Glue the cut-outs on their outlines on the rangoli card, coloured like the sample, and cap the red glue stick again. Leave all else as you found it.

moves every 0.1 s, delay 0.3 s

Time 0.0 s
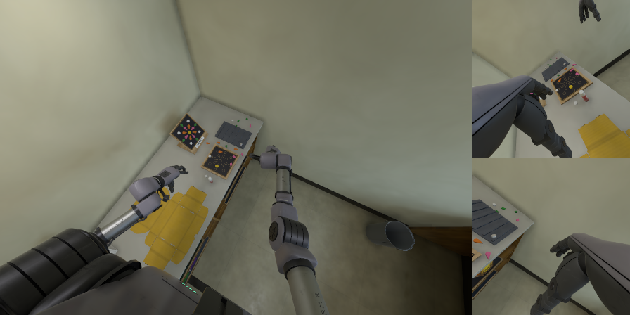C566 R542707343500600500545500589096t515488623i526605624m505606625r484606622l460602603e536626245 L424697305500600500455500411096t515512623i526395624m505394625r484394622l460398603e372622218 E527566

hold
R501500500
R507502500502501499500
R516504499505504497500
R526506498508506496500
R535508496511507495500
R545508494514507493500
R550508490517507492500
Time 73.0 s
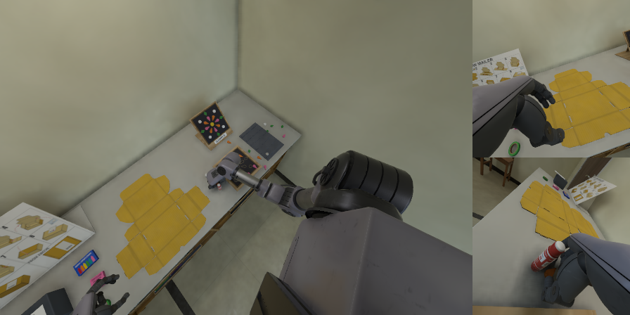C565 R473719310500600500410500457009t516526609i522556610m505544574r489540566l473538559e555653276 L406661207522594526577500436050t515486624i523421625m505421625r489459566l473462559e477641133 E440565

Rt500502500i500498500m500500501r500499500l500500501
Rt500501500i500499500
Rt500501499i500499499m500500501r500500501l500500501
Rt500501499i500500499m500500499r500501500l500500499
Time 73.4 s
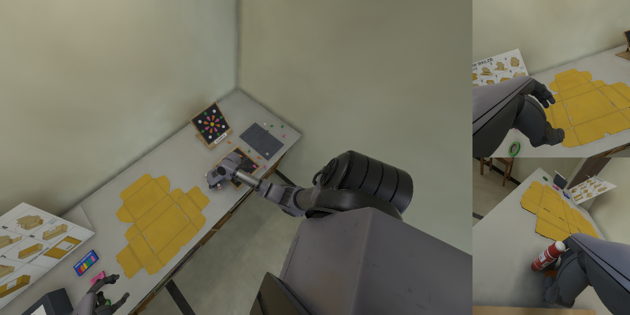C565 R473719311500600500410500457005t515528608i521553609m505544574r489540566l473538559e555653276 L406661207522594526577500436050t515486624i523421625m505421625r489459566l473462559e477641133 E440565

Rt500499500i500501500
Ri500501500
Rt500498500i500502500
Rt500496500i501509500
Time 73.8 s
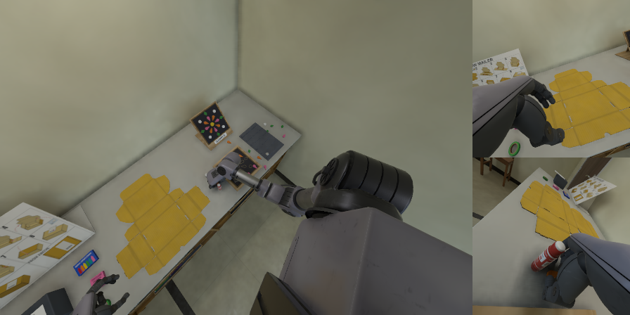C565 R473719311500600500410500457005t515528608i521553609m505544574r489540566l473538559e555653276 L406661207522594526577500436050t515486624i523421625m505421625r489459566l473462559e477641133 E440565

Rt500493500i501513500l500500501
Rt500491500i501514500m500500501
Rt500490502i501513500
Rt500494501
Rt500496501
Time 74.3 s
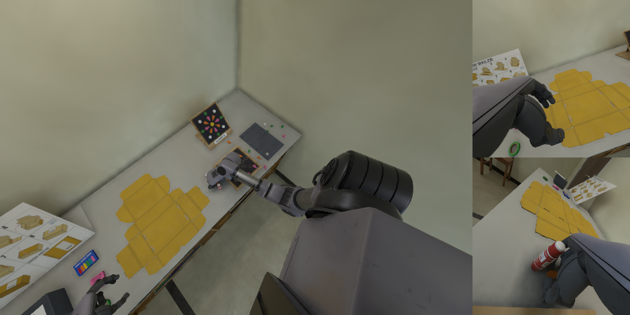C565 R473719311500600500410500457017t515522608i522564609m505543574r489540566l473538559e555653276 L406661207522594526577500436050t515486624i523421625m505421625r489459566l473462559e477641133 E440565

hold
hold
R500500500
R500499500
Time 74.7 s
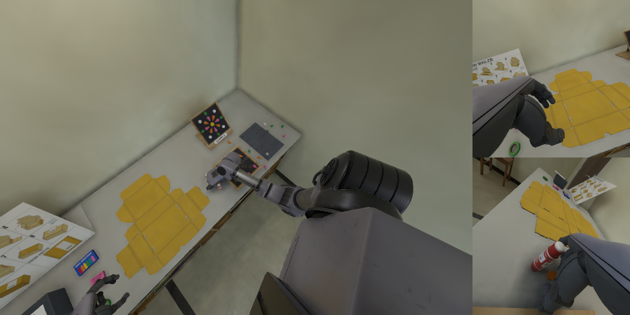C565 R473719311500600500410500457029t515515609i523574609m505543575r489541566l473538560e555653276 L406661207522594526577500436050t515486624i523421625m505421625r489459566l473462559e477641133 E440565

R500496500t501499500
R501493500
R500490500t500501499
R500489500t500502499
R500490500t500503499
R500491500t500503500
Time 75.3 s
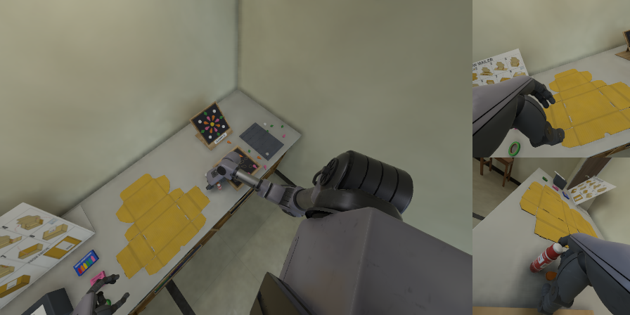C565 R473717311500600500410500457030t516514609i523574609m505543575r489541566l473538560e556653275 L406661207522594526577500436050t515486624i523421625m505421625r489459566l473462559e477641133 E440565

R500494500
hold
hold
hold
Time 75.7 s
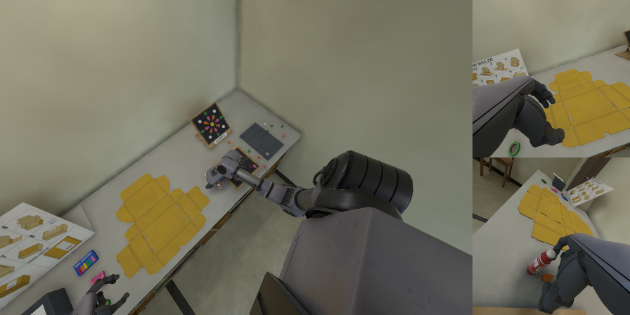C565 R473713311500600500410500457027t516517608i523574609m505543575r489541566l473538560e557653275 L406661207522594526577499436050t515486624i523421625m505421625r489459566l473462559e477641133 E440565

hold
R499506502500502500500t500504500i500497501
R499512504500503500500t500505500i500495501
R500514503500503500500t500505500
R500512502i500495500
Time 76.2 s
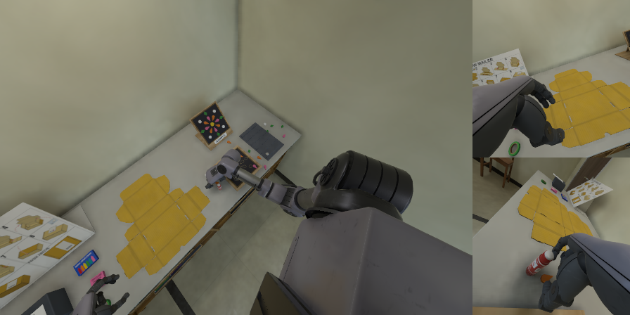C565 R473713311500600500409500458025t516519609i523574609m505543575r489541566l473538560e556653276 L406661207522594526577500436050t515486624i523421625m505421625r489459566l473462559e477641133 E440565

R500509500t500502500i500494500
R499505500t500502500i500494500
Rt500502500i500494500
R500501500t499503500i499494500
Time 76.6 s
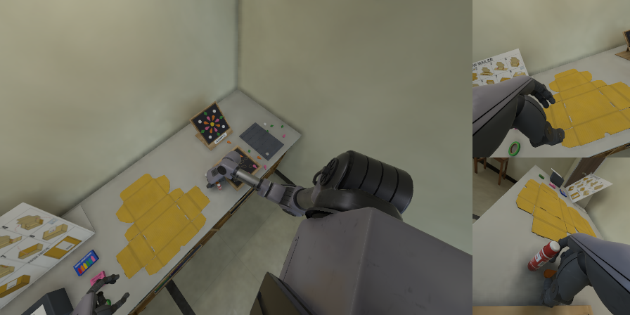C565 R473719312500600500408500460017t516524609i523567610m505543575r489541566l473538560e556653276 L406661207522594526577500436050t515486624i523421625m505421625r489459566l473462559e477641133 E440565

Rt499503500i499494500
Rt500503499i500494499
Rt500504499i499494499
Rt500504500i499494500
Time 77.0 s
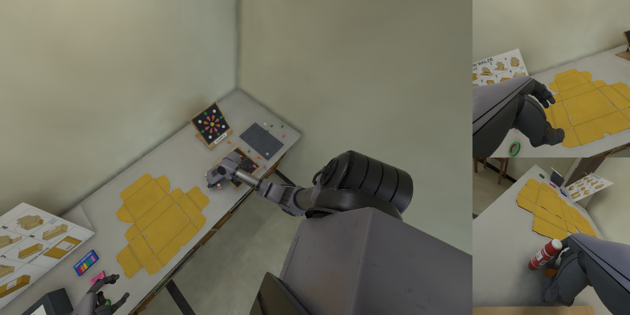C565 R473719312500600500408500460010t515527609i522559610m505543575r489541566l473538560e555653276 L406661207522594526577500436050t515486624i523421625m505421625r489459566l473462559e477641133 E440565

Rt500502500i500499500
Ri500498498m500500499l500500499
Rt501504498i500496496m500500497r500500498l500500498
R500500500r500500497l500500497
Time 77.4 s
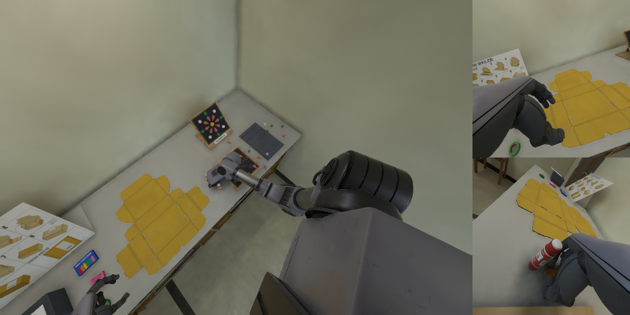C565 R473719312500600500408500460005t515529609i522555611m505543575r489541566l473538560e555653276 L406661207522594526577500436050t515486624i523421625m505421625r489459566l473462559e477641133 E440565

R500498500t501505498i500494497m500500497
R500489500m500500497r500500497l500500498
R500479500t501506498i500493497m500500497r500500497l500500498
R500470500t501507498m500500497l500500498
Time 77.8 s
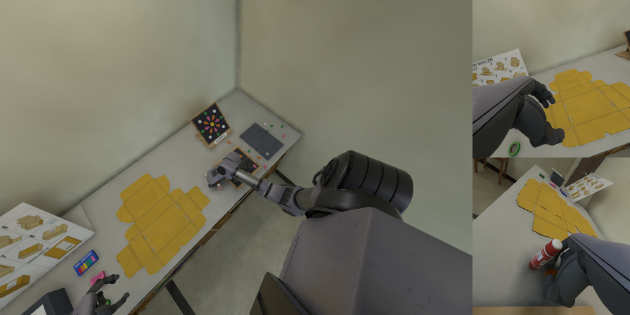C565 R473719312500600500408500460005t515530608i522555609m505544572r489541563l473538557e555653276 L406661207522594526577500436050t515486624i523421625m505421625r489459566l473462559e477641133 E440565

R500466500t501508497i499492496m500500497r500500497l500500498
R500465500
R501466498500498500500m500500497r500501497l500501498
R507477486500492500500
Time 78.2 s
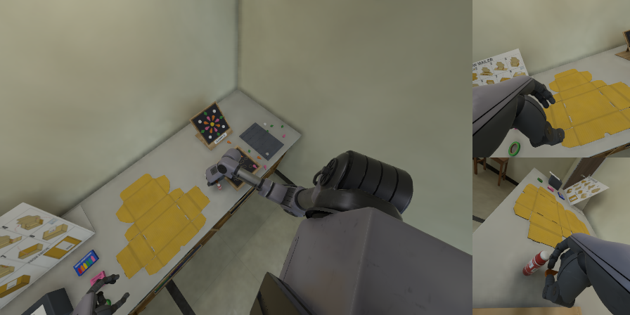C565 R473707312500600500408500460005t515530609i522555610m505544568r489541560l473538555e558653276 L406661207522594526577499436050t515486624i523421625m505421625r489459566l473462559e477641133 E440565

R513490476500487500500
R511503480499489499500m500501498r500501499l500501498
R505509490499494499500
R501508499
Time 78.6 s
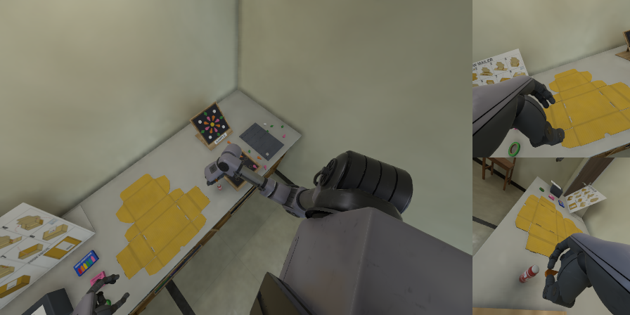C565 R476697307499600501413500451004t515530609i522555610m505544565r488542557l473539553e560653273 L406661207522594526577499436050t515486624i523421625m505421625r489459566l473462559e477641133 E440565

R500504500
hold
hold
R501499500
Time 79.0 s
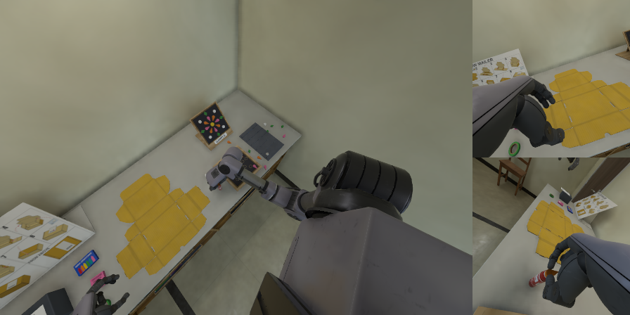C565 R477700304500600500416500446005t515530609i522555610m505545563r488542557l472539551e560653272 L406661207522594526577500436050t515486624i523421625m505421625r489459566l473462559e477641133 E440565

R502496500500500500500
R505493504500499500500
R510493510500498500500
R521498520500495500500
R531505528500493500500
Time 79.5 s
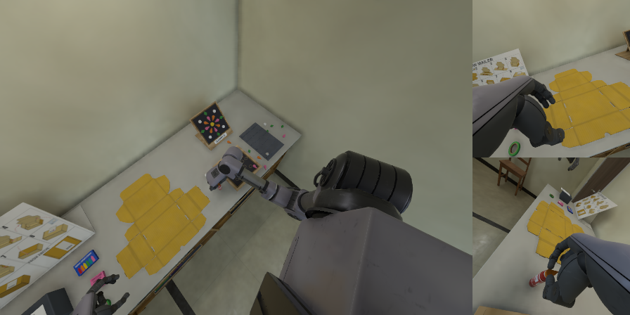C565 R477699304500600500416500446005t515530609i522555610m505545563r488542557l472539551e561653273 L406661207522594526577499436050t515486624i523421625m505421625r489459566l473462559e477641133 E440565

R538510535500491500500
R540513536500491500500
R539516535500491500500
R539519535500491500500
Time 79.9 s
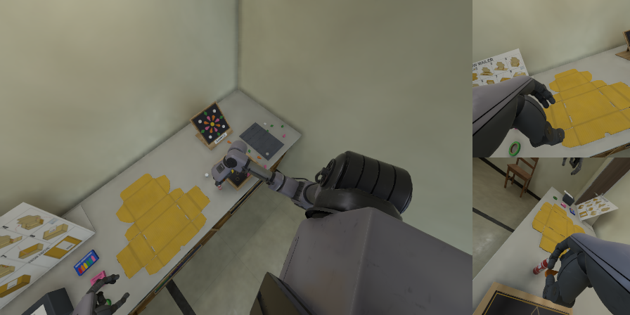C565 R487699314500600500420501440005t515530609i522555610m505545563r488542556l472539551e574648289 L406661207522594526577500436050t515486624i523421625m505421625r489459566l473462559e477641133 E440565

R536520533500492501500
R531518528500493500500
R523515520500495500500
R513510512500497500500
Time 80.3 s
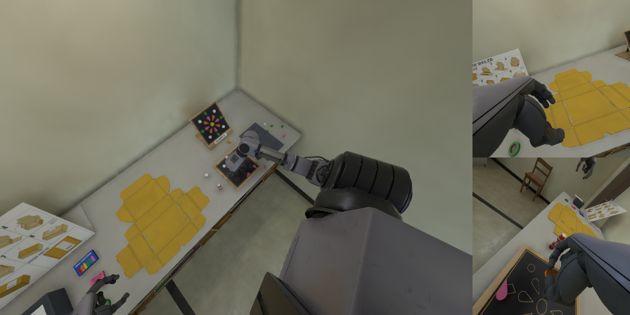C565 R504706329500600500429501429005t515530609i522555610m505545563r488542556l472539551e584639305 L406661207522594526577500436050t515486624i523421625m505421625r489459566l473462559e477641133 E440565

R506506506
hold
hold
hold
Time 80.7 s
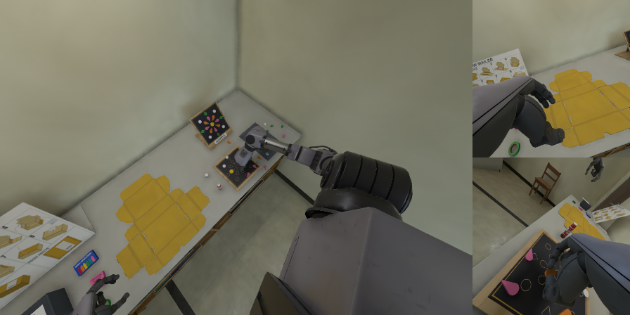C565 R512712336500600500434500425005t515530609i522555610m505545563r488542556l472539551e585636309 L406661207522594526577500436050t515486624i523421625m505421625r489459566l473462559e477641133 E440565

R501500500
hold
R500500500
hold
hold
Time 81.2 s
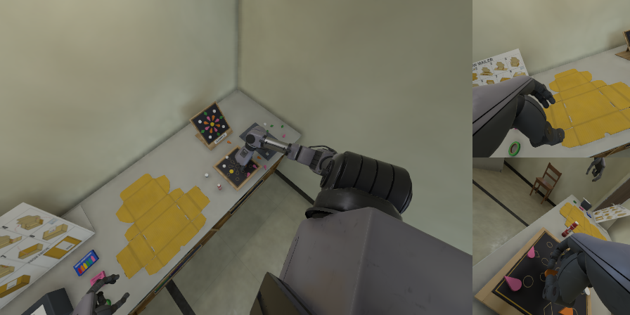C565 R513712337500600500434500425005t515530609i522555610m505545563r488542556l472539551e585636309 L406661207522594526577500436050t515486624i523421625m505421625r489459566l473462559e477641133 E440565

hold
R500504500500495500500
R499509500500491500500
R498510500
R499508500500498500500
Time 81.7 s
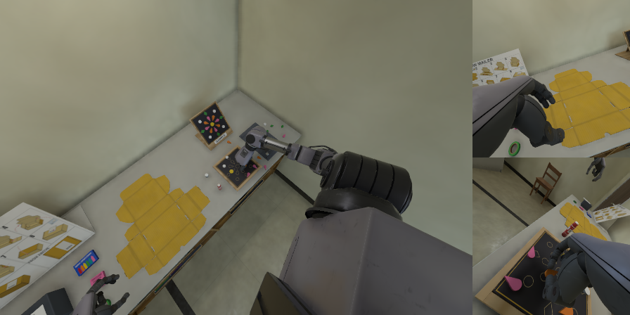C565 R513712337500600500436500423005t515530609i522555610m505545563r488542556l472539551e584637309 L406661207522594526577499436050t515486624i523421625m505421625r489459566l473462559e477641133 E440565

R501507500
R500505500
R500503501
hold
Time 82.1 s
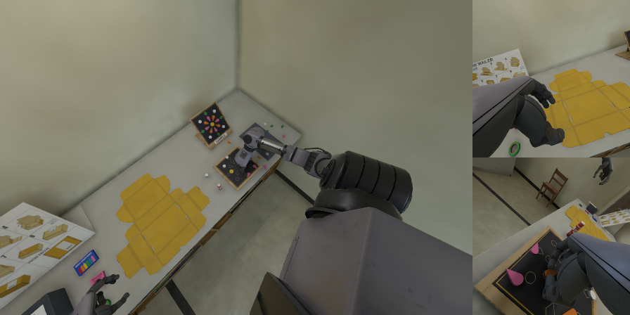C565 R512716337500600500440500420005t515530609i522555610m505545563r488542556l472539551e580639308 L406661207522594526577499436050t515486624i523421625m505421625r489459566l473462559e477641133 E440565

hold
R500502500t501504499i500496498
R500501500t500500501i500499500
Rt500499500i500501500
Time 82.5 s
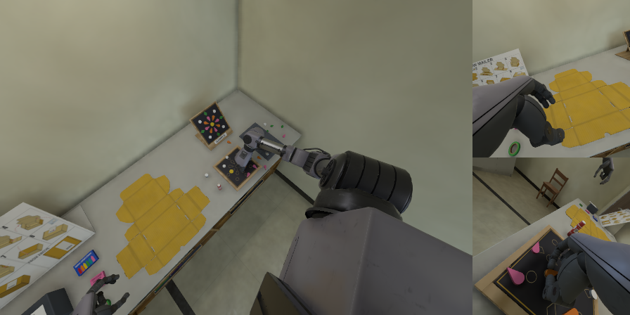C565 R512716337500600500440500420005t515530608i522555610m505545563r488542556l472539551e579639308 L406661207522594526577499436050t515486624i523421625m505421625r489459566l473462559e477641133 E440565

R501500500
R501498500t500498500i500502500
R500495501t500498500i500502500m500500501
R497489506500501500500t501496500i501508500m500499505r500499504l500499504
R493484513500503500500t500493500i501511499m500498507r500499505l501498505
R487486528500506500500t500491501i501513499m500499507r500499505l500499506
R482492540500509500500i501509500m500500506r500499505l500499505
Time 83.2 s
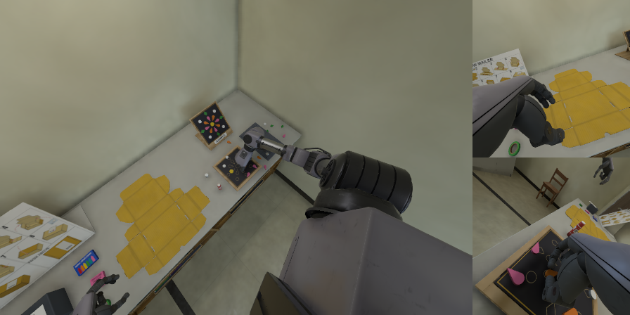C565 R512715337500600500440500420008t515528608i522557610m505545564r488542557l472539551e580638309 L406661207522594526577499436050t515486624i523421625m505421625r489459566l473462559e477641133 E440565

R482498536500508500500t500497500r500499505
R488501525500505500500t500501499
R495503511m500500501
R499501504500501500500t500502500
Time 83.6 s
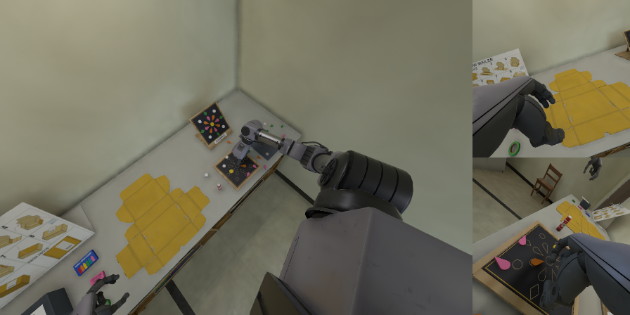C565 R506710350500600500433500426023t515519609i523571609m505543572r489541563l473538558e572636316 L406661207522594526577500436050t515486624i523421625m505421625r489459566l473462559e477641133 E440565

hold
hold
R500500500
hold
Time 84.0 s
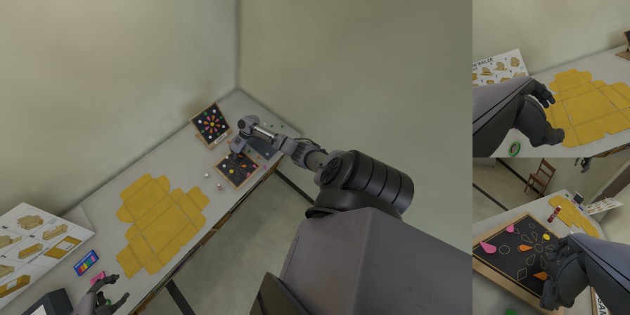C565 R504711354500600500430500428022t515520608i523571610m505543574r489540566l473537559e568636317 L406661207522594526577500436050t515486624i523421625m505421625r489459566l473462559e477641133 E440565

hold
R500506500t501503500i500496500
R500511500t500505500i499495500
R499511499i499495500
R499510499i500495500
R500507500i499495500
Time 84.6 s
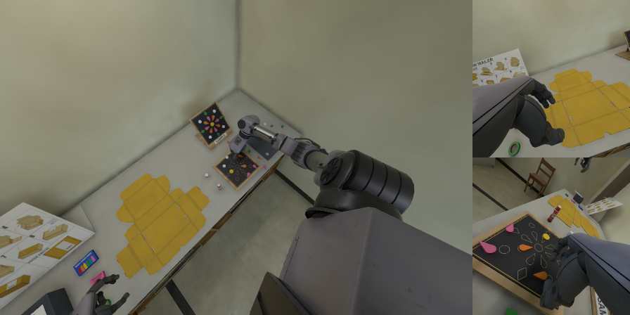C565 R504712354500600500430500428019t515522609i523569610m505543574r489540566l473537559e567637317 L406661207522594526577500436050t515486624i523421625m505421625r489459566l473462559e477641133 E440565

R500504501t500501500i499495500
R500502501t500502500i499495500
R500501500t500504500i499495500
Rt500504500i499495500
